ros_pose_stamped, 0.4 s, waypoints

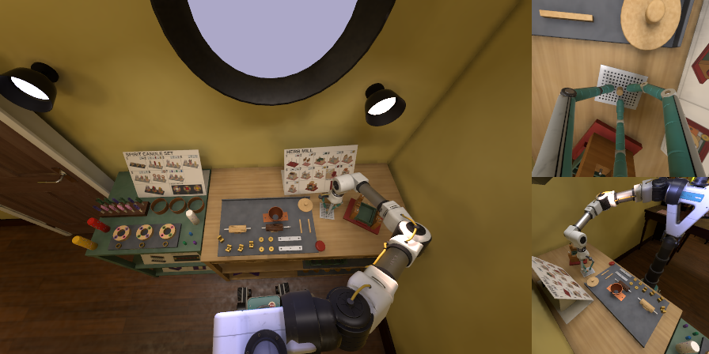R 535 -417 27, 0 0 -100, 88 -47 0, 28, tips 0 -20 200, 18 10 200, -18 10 199. Base. Camera 45 -17 1184, 54 -4 -84, -8 -100 -1
pose: {position: {x: 0.5354, y: -0.4166, z: 0.0270}, orientation: {x: -0.856, y: -0.516, z: 0.000, w: 0.002}}
gripper: {position: 0.0278}
thumb: {thumb_x: 0.0000, thumb_y: -0.0204, thumb_z: 0.1996}
index: {index_x: 0.0177, index_y: 0.0100, index_z: 0.1997}
middle: {middle_x: -0.0176, middle_y: 0.0099, middle_z: 0.1991}
base: {forward: 0.0000, left: 0.0000, turn_left: 0.000}

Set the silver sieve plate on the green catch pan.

pose: {position: {x: 0.5349, y: -0.4168, z: 0.0166}, orientation: {x: -0.856, y: -0.517, z: -0.001, w: 0.001}}
gripper: {position: 0.0284}
thumb: {thumb_x: 0.0000, thumb_y: -0.0206, thumb_z: 0.1996}
index: {index_x: 0.0179, index_y: 0.0098, index_z: 0.1992}
middle: {middle_x: -0.0179, middle_y: 0.0100, middle_z: 0.1992}
base: {forward: 0.0000, left: 0.0001, turn_left: 0.000}
